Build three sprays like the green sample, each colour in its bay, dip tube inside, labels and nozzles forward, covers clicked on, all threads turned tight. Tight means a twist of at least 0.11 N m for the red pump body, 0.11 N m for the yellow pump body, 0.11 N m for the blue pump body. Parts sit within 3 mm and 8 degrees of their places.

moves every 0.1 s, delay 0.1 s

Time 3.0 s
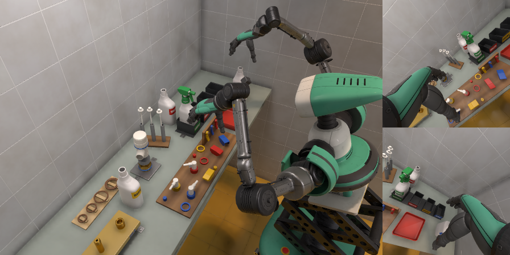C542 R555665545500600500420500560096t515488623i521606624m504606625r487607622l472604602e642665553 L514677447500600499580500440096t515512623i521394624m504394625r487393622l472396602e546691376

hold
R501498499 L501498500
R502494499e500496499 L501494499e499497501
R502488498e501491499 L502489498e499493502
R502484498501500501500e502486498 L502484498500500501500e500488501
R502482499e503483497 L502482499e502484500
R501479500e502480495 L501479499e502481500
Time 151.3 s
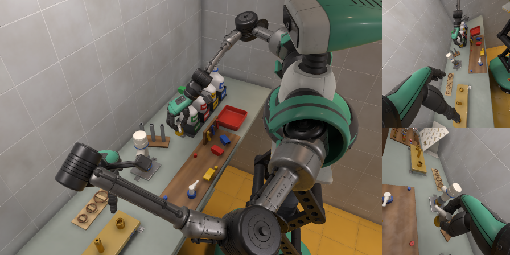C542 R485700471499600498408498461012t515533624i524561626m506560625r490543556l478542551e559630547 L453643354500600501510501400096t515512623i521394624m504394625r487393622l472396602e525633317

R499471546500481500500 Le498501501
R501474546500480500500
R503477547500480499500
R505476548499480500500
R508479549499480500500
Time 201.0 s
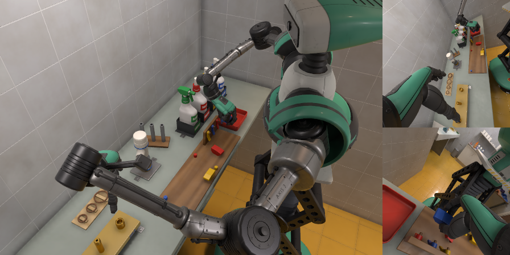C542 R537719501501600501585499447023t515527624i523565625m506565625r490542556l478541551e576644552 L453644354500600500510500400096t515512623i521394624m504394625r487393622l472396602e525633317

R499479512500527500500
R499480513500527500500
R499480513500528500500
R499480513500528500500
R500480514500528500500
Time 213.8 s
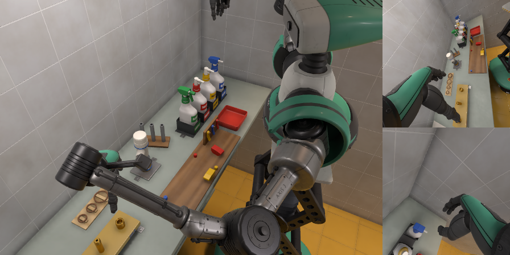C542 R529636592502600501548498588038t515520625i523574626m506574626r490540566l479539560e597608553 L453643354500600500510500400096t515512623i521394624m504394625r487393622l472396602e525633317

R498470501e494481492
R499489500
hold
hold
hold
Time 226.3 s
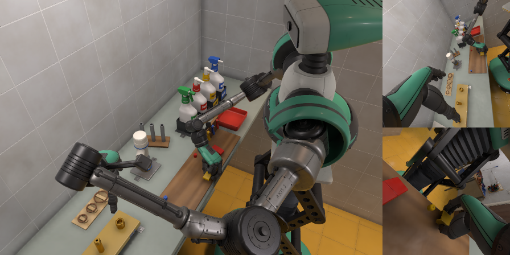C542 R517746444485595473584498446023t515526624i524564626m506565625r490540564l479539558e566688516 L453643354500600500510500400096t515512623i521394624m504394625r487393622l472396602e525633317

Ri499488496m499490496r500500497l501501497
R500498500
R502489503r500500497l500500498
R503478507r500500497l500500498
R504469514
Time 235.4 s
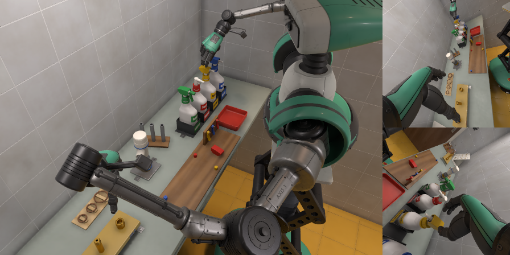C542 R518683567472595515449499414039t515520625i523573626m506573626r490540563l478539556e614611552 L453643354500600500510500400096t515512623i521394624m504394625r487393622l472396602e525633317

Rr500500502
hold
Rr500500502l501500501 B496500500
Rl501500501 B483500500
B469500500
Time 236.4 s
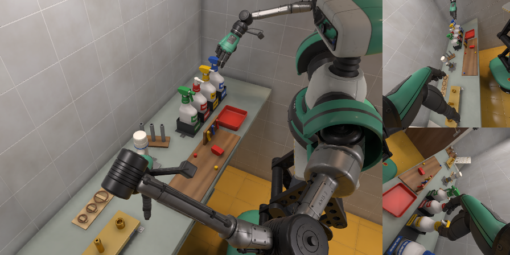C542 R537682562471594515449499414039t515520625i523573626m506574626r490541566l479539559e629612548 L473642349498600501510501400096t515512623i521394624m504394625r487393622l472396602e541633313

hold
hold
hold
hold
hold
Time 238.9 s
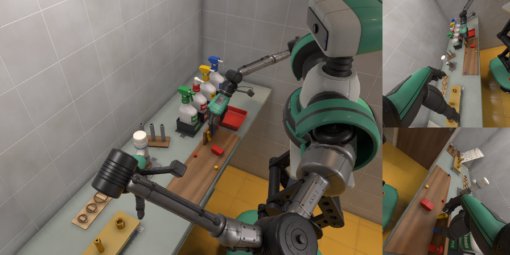C542 R526723494494600502437498422037t515521625i523573626m506573626r490541566l479539559e619658547 L469643350500600500510500400096t515512623i521394624m504394625r487393622l472396602e540633313

R496525461498502497500
R497525472498502497500
R498522484
R500514494499501499500
hold
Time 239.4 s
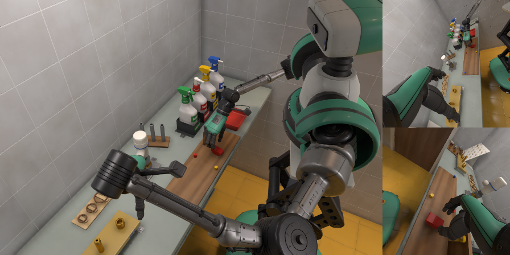C542 R525736478499600499434498425037t515521625i523573626m506573626r490541566l479539559e613675537 L469643350500600500510500400096t515512623i521394624m504394625r487393622l472396602e540633313

R500500500500500500500
R500499500
R500501500
R502512501
R503523501t500503500i500495500m500497500
R503523501t500505500i500493500m500495500
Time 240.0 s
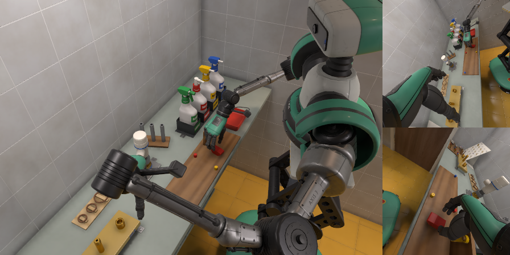C542 R525738478499600498434498425037t515521625i523573626m506573626r490541566l479539559e613676536 L469643350500600500510500400096t515512623i521394624m504394625r487393622l472396602e540633313

R502517501t500505500i500493500m500495500
R501509500501499501500t500505500i500493500m500494500
Rt500505500i500493500m500494500
R500500500500500500500t500500499i500498499m500494500
Rt500506498i500495498m500498498r500500499
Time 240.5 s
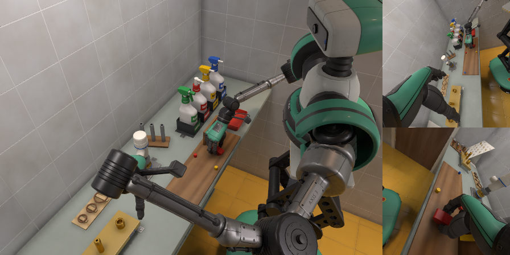C542 R526746478499600499435498424025t515525625i524565627m506566626r490541566l479539559e613678535 L469643350500600500510500400096t515512623i521394624m504394625r487393622l472396602e540633313

R500500501t501516496i499492497m500496497r500500497l500500498
Rt502524493i499489497m500493496
Rt503524493m500491497r500500497l501500497
Ri498488496r500500497
R500498500m499490496l501501498
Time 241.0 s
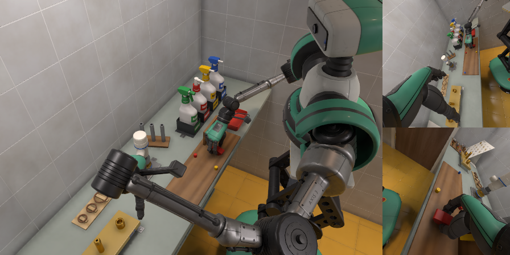C542 R526746479499600499434498425023t515527624i525564626m507565625r490541563l479539557e613678535 L469643350500600500510500400096t515512623i521394624m504394625r487393622l472396602e540633313

R500492500500502500500t503522494r500500497l500500498
R499484500500504500500l500500498
R498478500500510500500
R496474501500517500500r500501497l500501498
R493470502500522499500
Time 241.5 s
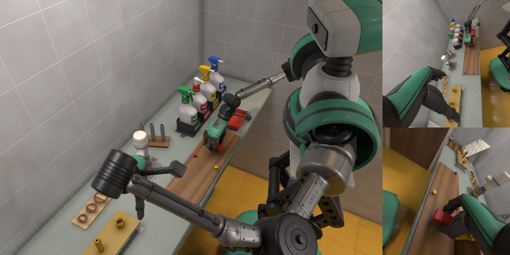C542 R526741479499600499431498428023t515526624i524564626m506565625r490540560l479540554e615676536 L469643350500600500510500400096t515512623i521394624m504394625r487393622l472396602e540633313

R491467503500525499500
R491465504500527500500t504522493r500501498l500501498
R490465505500528500500
R490465507500528499500
R490465508500527499500
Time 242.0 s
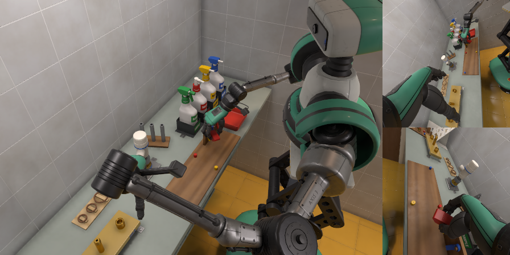C542 R522725480499600499407499463023t515526624i524564626m506564625r490542557l478541551e617679533 L469643350500600500510500400096t515512623i521394624m504394625r487393622l472396602e540633313

R490466509500527500500
R489467510500527500500
R489467511500527499500
R490467513501527499500
R490468515501527499500
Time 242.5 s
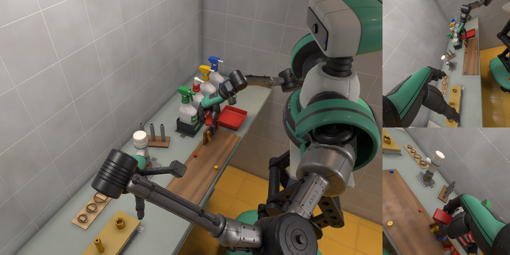C542 R516705486499600499402500518023t516527624i524564626m506564625r490542556l478541551e608686526 L469643350500600500510500400096t515512623i521394624m504394625r487393622l472396602e540633313

R489470516501527499500
R489471518500527499500
R489472518500526500500e464489497
R490478516501521500500e468456535
R494485516501517499500e476437552
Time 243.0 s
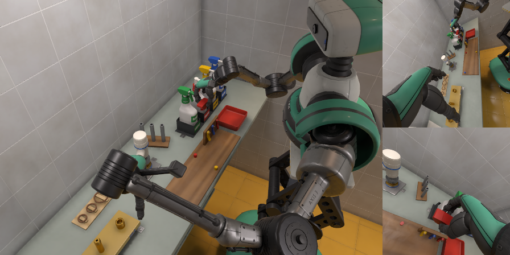C542 R510689495499600499422500563023t516527624i524564626m506564625r490542556l478541551e590687520 L469643350500600500510500400096t515512623i521394624m504394625r487393622l472396602e540633313

R497488519500516498500e484439543
R496487519499517499500e486443530
R494485524500521499500e486439525
R493484530500526499500e488439519
R492485533500528500500e491446512
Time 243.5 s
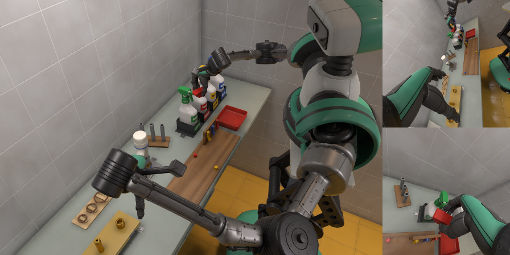C542 R508682503500600500443500582023t516527624i524564626m506564625r490542556l478541551e580655541 L469643350500600500510500400096t515512623i521394624m504394625r487393622l472396602e540633313

R493488535500528500500e493456506
R494492536500527500500e494465502
R496496537500527500500e495473500
R496500536500527500500e496479499
R497504535501527500500e494485497
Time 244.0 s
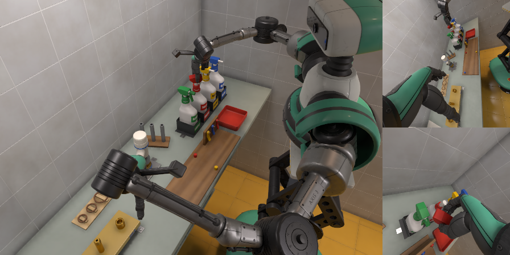C542 R504677523501600500496500600023t516527624i524564626m506564625r490542556l478541551e576633544 L469643350500600500510500400096t515512623i521394624m504394625r487393622l472396602e540633313

R498507535501527500500e495490497
R499512534501527500500e493495496
R500515531501526500500e492494495
R500516526501523500500e491493494
R500514519501519500500e492494494
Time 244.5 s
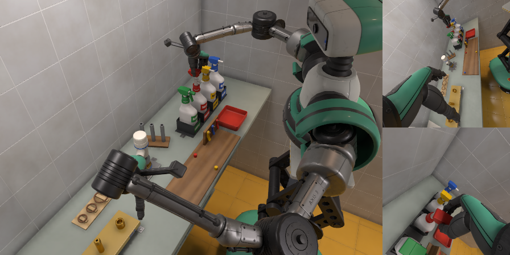C542 R503682542502600500544499590023t516527624i524564626m506564625r490542556l478541551e573628542 L469644350500600500510500400096t515512623i521394624m504394625r487393622l472396602e540633313

R501513511501513500500e493497495
R501507505500506500500t502522493m500492497r499501500
hold
hold
hold
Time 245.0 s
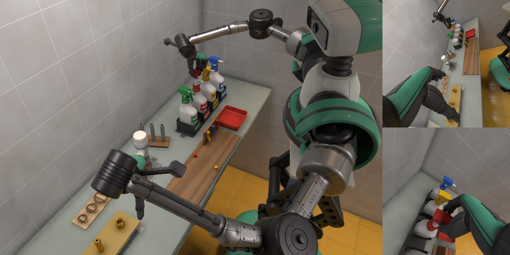C542 R504687547502600501561498579023t515527624i524564626m507565625r490542556l478541551e570626540 L469643350500600500510500400096t515512623i521394624m504394625r487393622l472396602e540633313

hold
R500500499499500501500
R501501498
R501505498499500501500
R501510499
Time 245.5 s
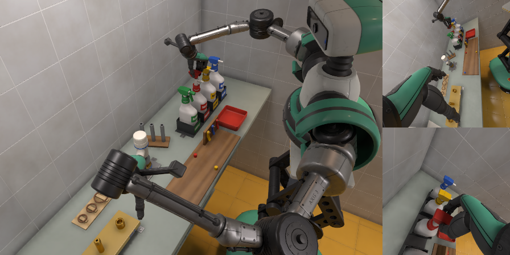C542 R504687547501600500561500579023t515527624i524564626m507565625r489543556l478541551e570626540 L469644350500600500510500400096t515512623i521394624m504394625r487393622l472396602e540633313

R500512500
R500512500
R500511500
R500511500
R500506500
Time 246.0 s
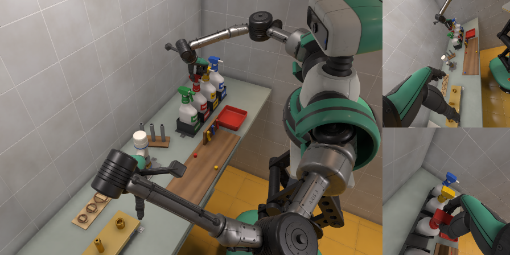C542 R504694547501600499561500579023t515527624i524564626m507565625r489543556l478541551e570629540 L469643350500600500510500400096t515512623i521394624m504394625r487393622l472396602e540633313

hold
hold
hold
hold
R500502500
R500504500t505532487i497483494m499486494
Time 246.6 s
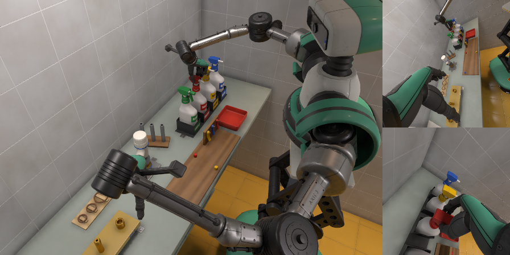C542 R504695547501600499561500579023t515527624i524564626m507565625r489543556l478541551e570629540 L469643350500600500510500400096t515512623i521394624m504394625r487393622l472396602e540633313

R500506500t506538483i497479492m499483493
R501510500t506538483
R501513500
R500515501
R500515501t503537483m498483492
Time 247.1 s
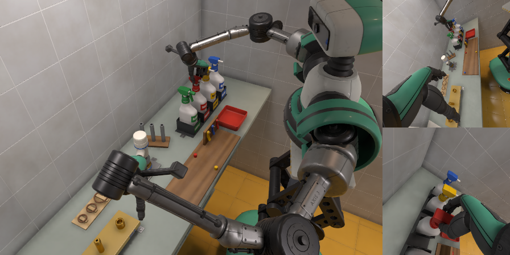C542 R504695546500600500561500579021t516528624i526564626m508564625r489543556l478541551e570630540 L469643350500600501510501400096t515512623i521394624m504394625r487393622l472396602e540633313

hold
hold
R500506501t504536485i495481493
R500499501t503534486i496482493m498485494
R500497501t503532488i496483494m498486495
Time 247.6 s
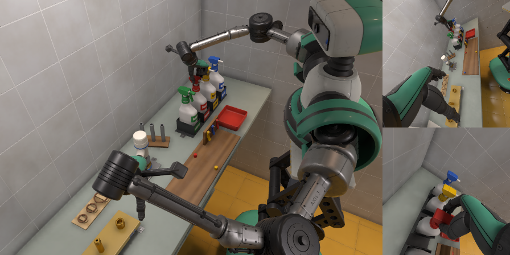C542 R504695547500600500561500579022t516527624i524563625m508564624r489543556l478541551e570630540 L469644350500600501510501400096t515512623i521394624m504394625r487393622l472396602e540633313

R500496500t503531488i497483494
R500496499500497500500t503530489i497484494m498486494
R501496498500494500500
R501498498500493501500t503529489m499487494
R500499499500493501500t503529490i498484495
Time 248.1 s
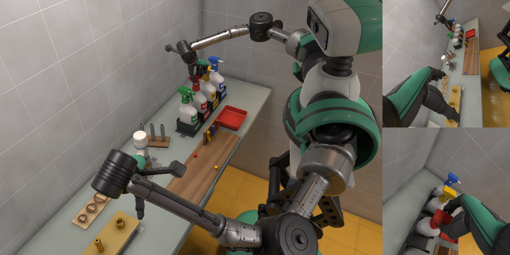C542 R504694546501600500557500582022t515527624i524563625m506564625r489543556l478541551e571629541 L469643350500600500510500400096t515512623i521394624m504394625r487393622l472396602e540633313

Ri498485495
hold
hold
hold
hold
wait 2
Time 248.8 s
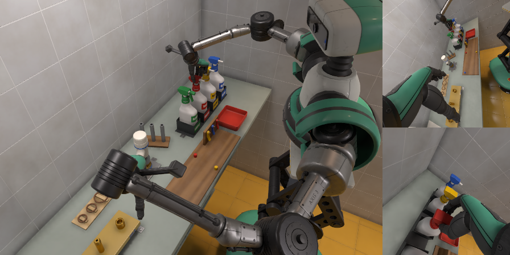C542 R504694546500600500553500585022t515527624i524563625m507564625r489543556l478541551e572629542 L469643350500600500510500400096t515512623i521394624m504394625r487393622l472396602e540633313

R501499500
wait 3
R500501500
R500502500
R500503500
R500502501
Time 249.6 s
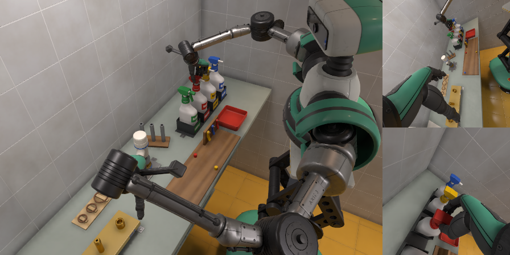C542 R504694546500600500553500585022t515527624i524563625m507564625r489543556l478541551e572629542 L469643350500600500510500400096t515512623i521394624m504394625r487393622l472396602e540633313

R501501500501500500500
R501500500
hold
R500500500
hold
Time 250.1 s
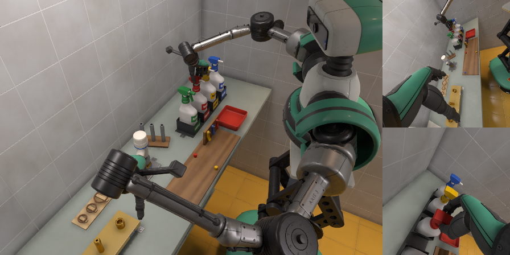C542 R504695546500600501553500585022t515527624i524563625m507564625r489543556l478541551e572630542 L469643350500600500510500400096t515512623i521394624m504394625r487393622l472396602e540633313

hold
Rt501515496i499493498m500494498
R500501500t500500501i500499500m500499500e498497499
Rt500499500i500501500m500501500
R500498500t500499500i500502500m500502500
R500487500t500499499i500503500m500502500
R500476500t500498500i500503500m500503500
